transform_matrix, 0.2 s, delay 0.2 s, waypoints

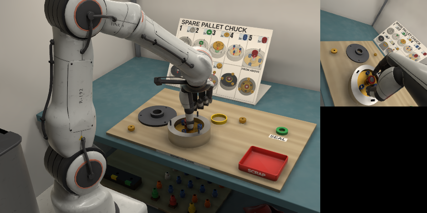R 554 -37 81, 0 0 -100, 87 49 0, 26, tips 21 33 177, 21 100 178, 9 61 105, -14 57 94, -31 56 84. Base. Camera -450 -595 776, 72 49 -49, 53 -85 -6
matrix: -0.489 0.872 -0.004 0.554 0.872 0.489 -0.002 -0.037 0.000 -0.005 -1.000 0.081; gripper: 0.026; thumb: 0.021 0.033 0.177; index: 0.021 0.100 0.178; middle: 0.009 0.061 0.105; ring: -0.014 0.057 0.094; little: -0.031 0.056 0.084
base: 0.000 0.000 0.000

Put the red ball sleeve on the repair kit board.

matrix: -0.481 0.877 0.000 0.555 0.877 0.481 -0.001 -0.037 -0.001 0.000 -1.000 0.081; gripper: 0.015; thumb: 0.021 0.039 0.177; index: 0.021 0.093 0.178; middle: 0.009 0.062 0.105; little: -0.030 0.056 0.085
base: 0.000 0.000 -0.001
